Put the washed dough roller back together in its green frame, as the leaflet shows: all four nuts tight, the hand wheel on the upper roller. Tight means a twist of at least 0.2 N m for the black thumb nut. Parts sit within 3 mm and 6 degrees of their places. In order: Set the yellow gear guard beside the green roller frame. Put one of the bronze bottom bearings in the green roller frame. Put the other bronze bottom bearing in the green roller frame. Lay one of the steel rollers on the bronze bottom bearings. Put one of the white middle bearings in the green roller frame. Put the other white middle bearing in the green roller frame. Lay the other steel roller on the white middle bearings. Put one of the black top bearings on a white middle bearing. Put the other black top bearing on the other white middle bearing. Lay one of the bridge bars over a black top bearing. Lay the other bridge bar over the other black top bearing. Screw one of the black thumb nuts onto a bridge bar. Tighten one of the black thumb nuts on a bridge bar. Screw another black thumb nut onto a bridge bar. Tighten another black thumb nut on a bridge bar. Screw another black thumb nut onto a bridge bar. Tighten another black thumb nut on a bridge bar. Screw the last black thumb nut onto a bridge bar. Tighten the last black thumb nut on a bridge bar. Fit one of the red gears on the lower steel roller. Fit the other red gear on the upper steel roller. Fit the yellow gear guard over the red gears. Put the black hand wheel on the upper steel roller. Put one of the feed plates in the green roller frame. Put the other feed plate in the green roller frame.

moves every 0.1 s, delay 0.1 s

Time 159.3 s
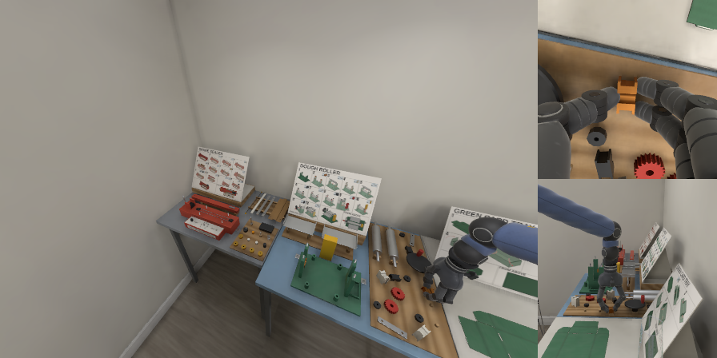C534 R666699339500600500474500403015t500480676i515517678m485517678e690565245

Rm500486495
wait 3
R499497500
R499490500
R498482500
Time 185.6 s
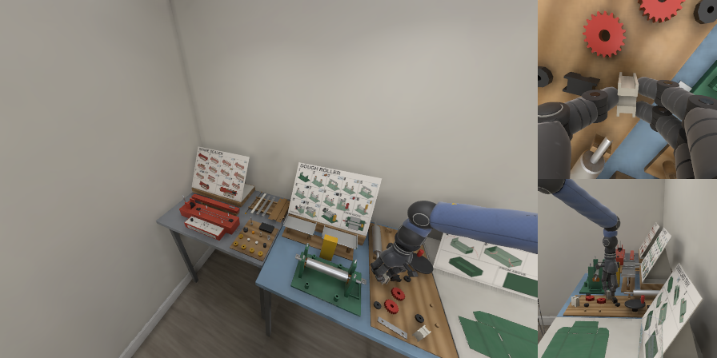C534 R625694352501600500400501490015t500480676i515518678m485518678e678556274

Ri500485494
hold
R499497500
R499490500
R499482499
R498478499e502487496
R498479499
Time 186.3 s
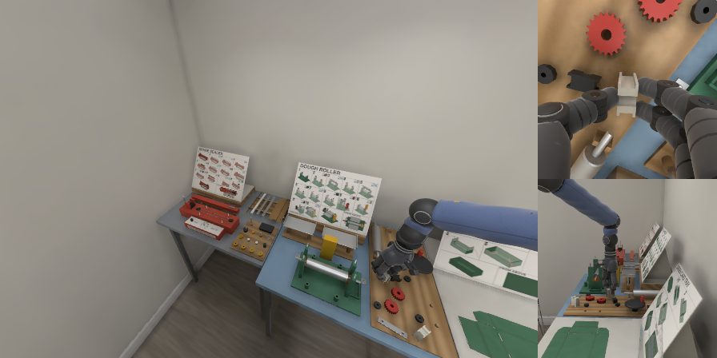C534 R625689352501600500400501490015t500480676i515518678m485518678e678552273

R499486500
R499495500
hold
hold
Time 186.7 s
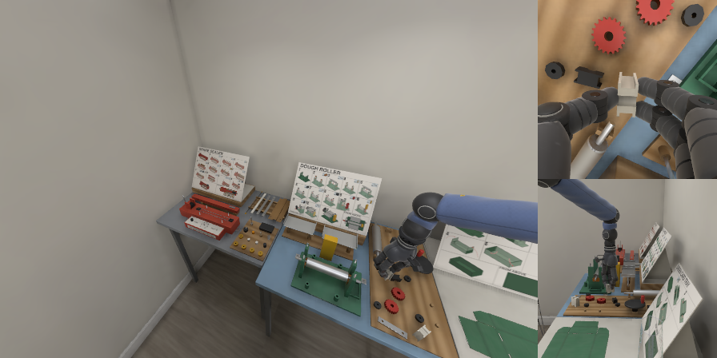C534 R625685353501600500400501490015t500480676i515518678m485518678e678550273

R499485499
R498471499
R495458500
R491452501500501500500e500475495
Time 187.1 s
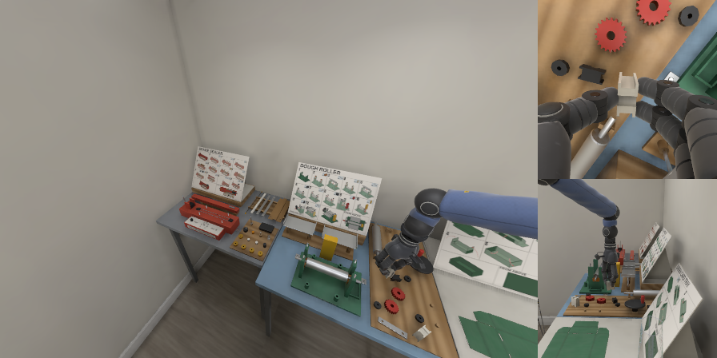C534 R625677352500600500400501490015t500480676i515518678m485518678e679545270

R484450503500503500500e496473501
R475454504499504500500e492478509
R463462505499505500500e488482517
R455472506499507500500e482476524
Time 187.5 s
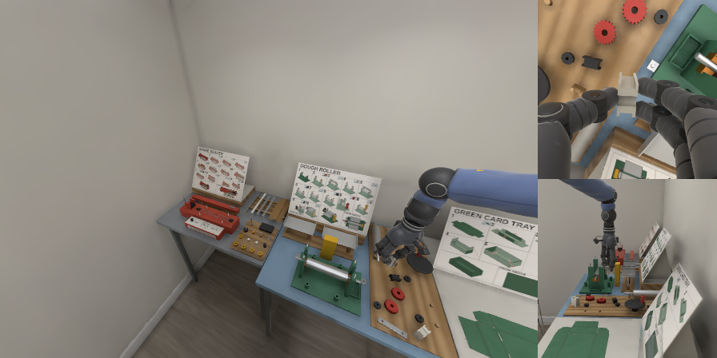C534 R619660354500600501400500494015t500480676i515518678m485518678e678536271

R449482507499508501500e476476531
R448490507499508501500e477488532
R447496506499508501500e477498533
R446499506500509501500e476502533
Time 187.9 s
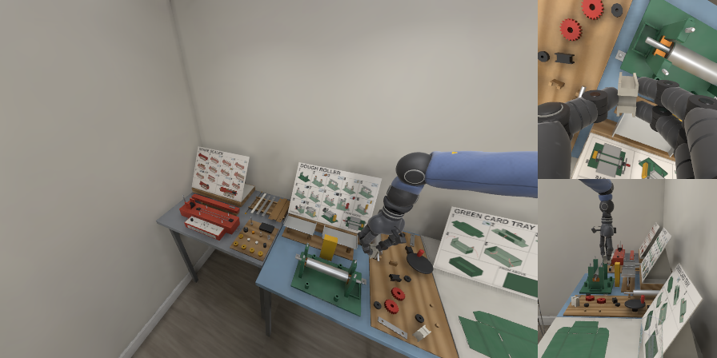C534 R596651356500600500400500507015t500480676i515518678m485518678e666527287

R446499507500509501500
R447498507500509501500
R446498507500509501500
R446499506500508500500e470505533
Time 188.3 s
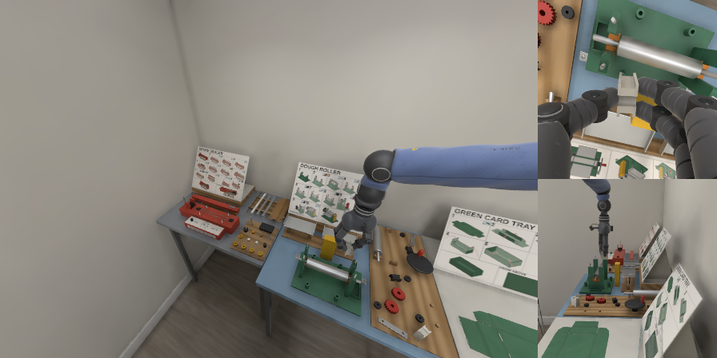C534 R573651359499600500402499520015t500480676i515518678m485518678e654529302

R446499506500508500500e469505532
R447499507500508501500e468506530
R449503507500508501500e469508528
R455507506501508501500e470511525
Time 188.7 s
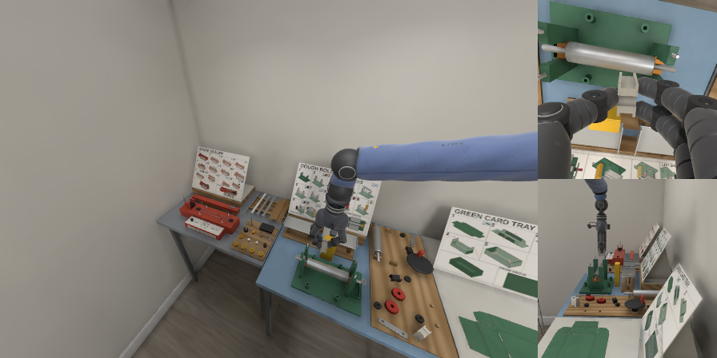C534 R550651362499600500405499532015t500480676i515518678m485518678e639530316

R470513503
R486516501500502500500
R496511499
R498504499
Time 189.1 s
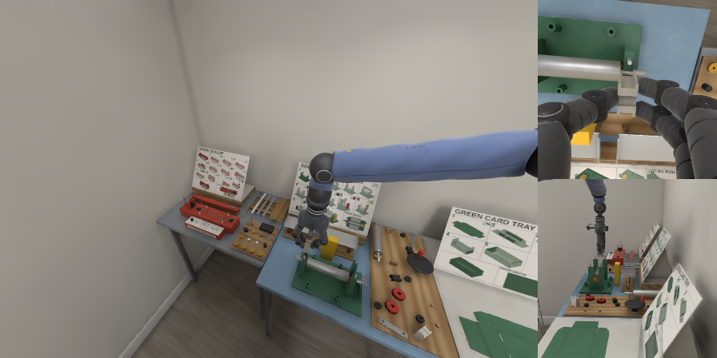C534 R540657364499600500408499538015t500480676i515518678m485518678e633535321

hold
hold
R498501499501500500500
R498504499
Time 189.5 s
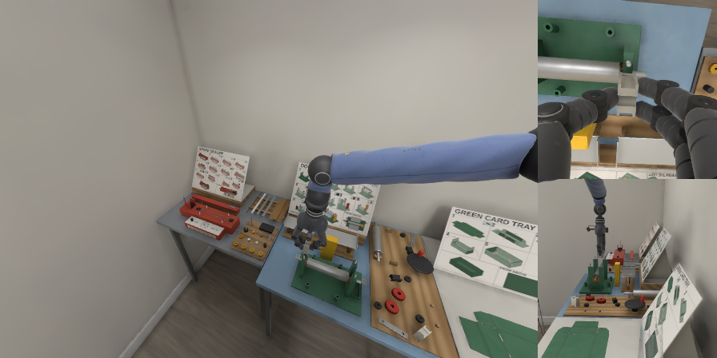C534 R540658364499600500408499538015t500480676i515518678m485518678e632535321

R499505499501500500500
R499504499
R499503499
R499503500
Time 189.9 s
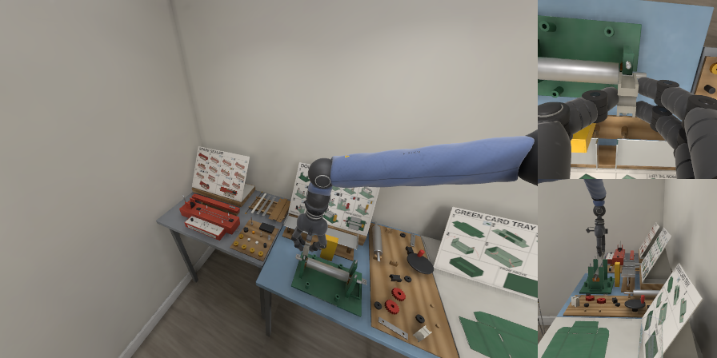C534 R540660363499600501408498538015t500480676i515518678m485518678e633537321

R498502500
hold
hold
R499499499
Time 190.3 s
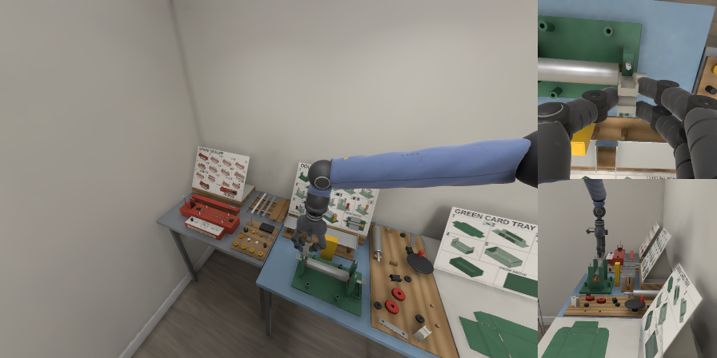C534 R540661364499600501408498538015t500480676i515518678m485518678e633538321

hold
hold
R499510499
R499521499
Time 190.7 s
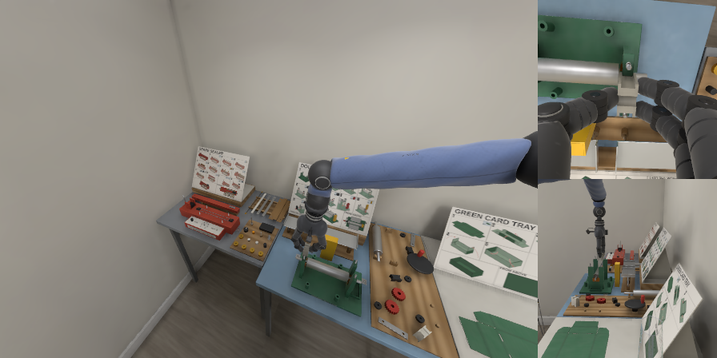C534 R540662363499600501408498538015t500480676i515518678m485518678e633538321

R498527500e498519504
R498526500e497518504
R498521499e500516502
R499513499e502511500
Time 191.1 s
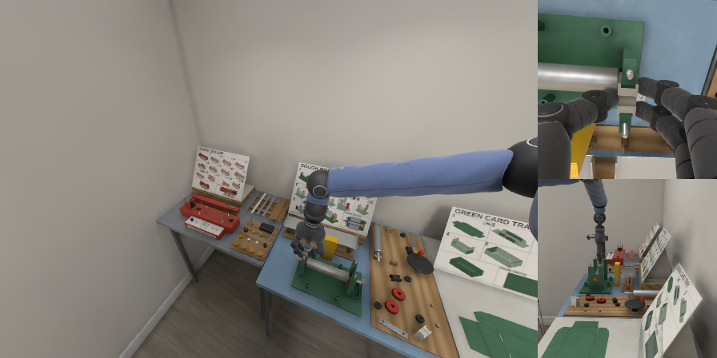C534 R540672364499600501408498538015t500480676i515518678m485518678e632545323

R499505499
hold
hold
hold
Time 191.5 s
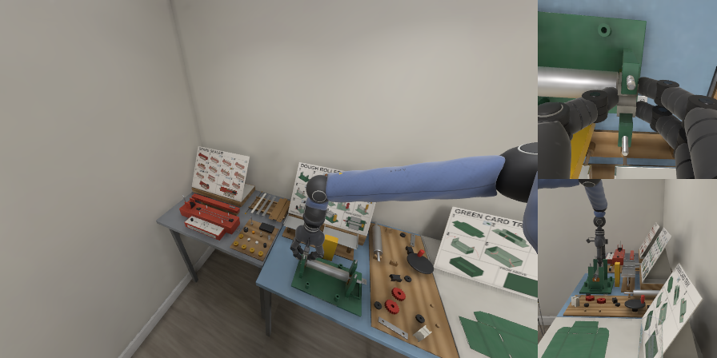C534 R540676364499600501408498538015t500480676i515518678m485518678e631547323

Rt500510497i500492498m500492498
Rt500501500i500499500m500499500
Rt500499500i500501500m500501500
Rt500498499i500503499m500503499
Rt500497499i500504499m500504499
Rt500495500i500505500m500506500
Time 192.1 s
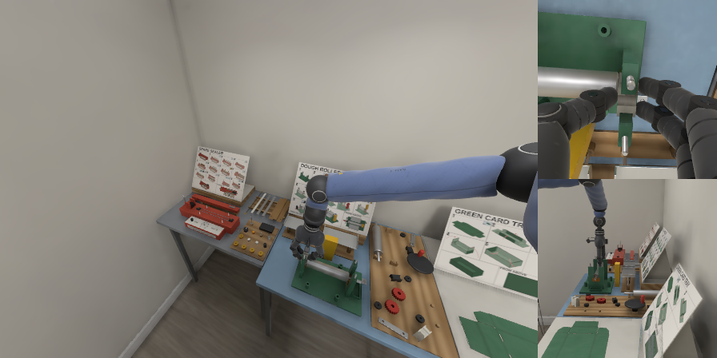C534 R540676363499600501408498538021t500477676i515521678m485521678e632547323

hold
hold
hold
hold
R499493500
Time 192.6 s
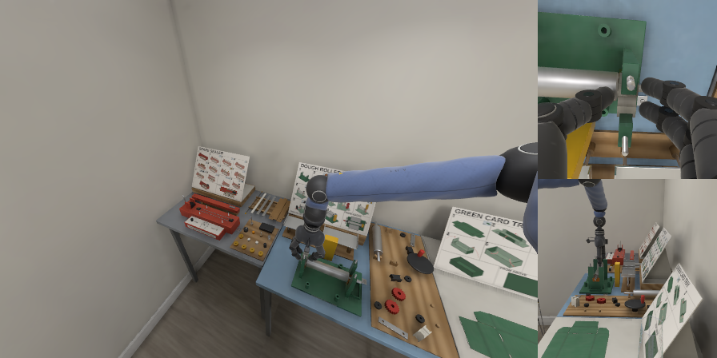C534 R540676363499600501408498538029t500473676i515525678m485525678e632547323

R499481500
R499469499
R498460500e505475494
R501457498500501500500e505471492
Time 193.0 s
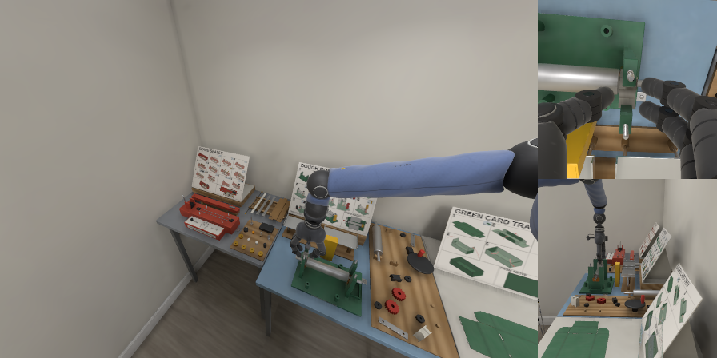C534 R540669363499600502408498538029t500473676i515525678m485525678e633543322

R507458495499502500500e508468488
R518469488499504500500e513463482
R531486479499507500500e524474475
R540497473499510500500e536492469
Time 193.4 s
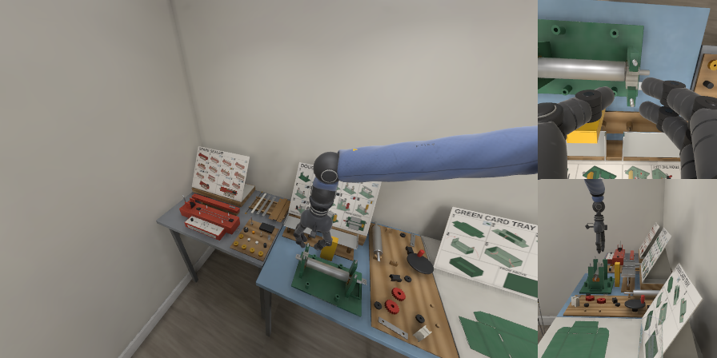C534 R544653361499600502409498541029t500473676i515525678m485525678e636528317

R543503471499510500500e539503467
R543502471500510500500e539504464
R541502471499510499500e537505464
R541502471499511499500e536505462
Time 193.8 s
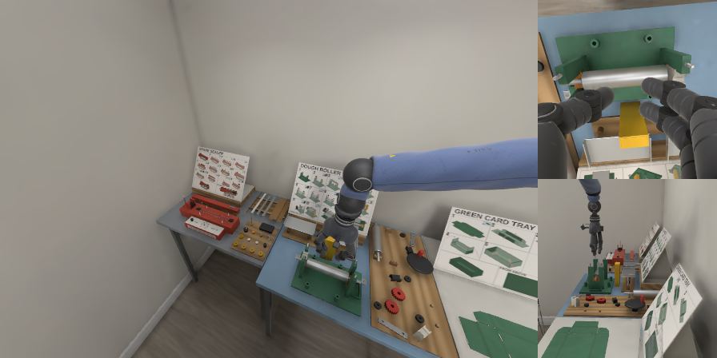C534 R562653349498600502416498554029t500473676i515525678m485525678e652526303

R541502472499511499500e536503459
R542502472499510499500e533505458
R542502472499510499500e533506455
R542502472499510500500e532507452
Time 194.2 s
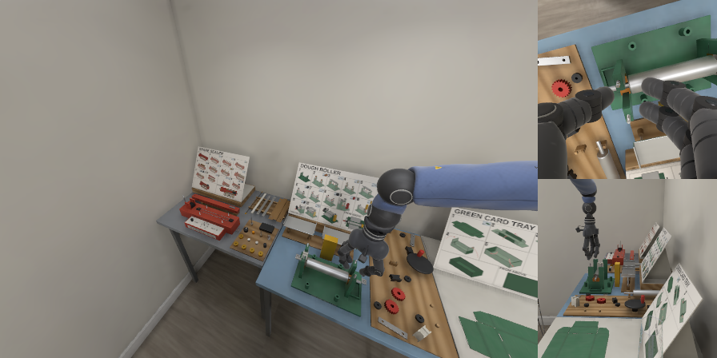C534 R583655336499600501427499568029t500473676i515525678m485525678e671528281

R542502472499510500500e530506450
R542502471500510499500e528507448
R541501471500510499500e525508447
R541502471499510499500e522508448
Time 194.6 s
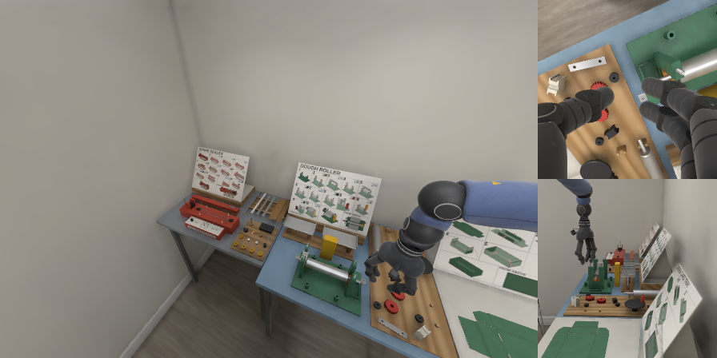C534 R602656324499600501438498579029t500473676i515525678m485525678e682531259

R542503472499510499500e521509445
R541508473499510499500e518514448
R539514474499510499500
R534522478499508499500
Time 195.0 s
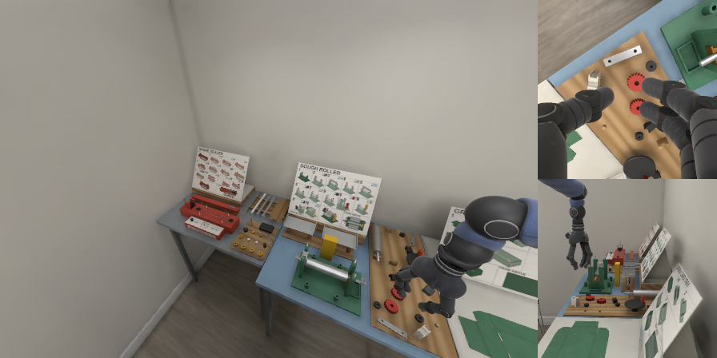C534 R620659313499600501451499587029t500473676i515525678m485525678e690536237

R528530481500507499500
R520535486500505499500
R512539490500504499500
R506536494
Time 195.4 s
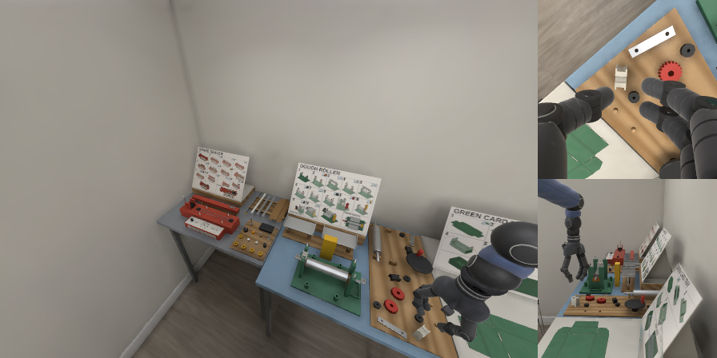C534 R631671306500600500458500591029t500473676i515525678m485525678e693544229

R502529497
R500517498
R499506499501500500500
hold
